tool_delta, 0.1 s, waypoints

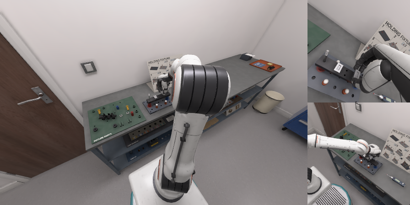R 72 534 669, 1 100 -1, -44 1 90, 27, tips 22 42 176, 34 89 178, 9 91 177, -15 61 79, -31 60 72. Base. Head -28 45. Camera 658, 0 70 71, 100 0 0

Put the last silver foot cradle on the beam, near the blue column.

R500500502500500500486t502511497i499494499m500497499r500501500l501499501 B500500500 E500500
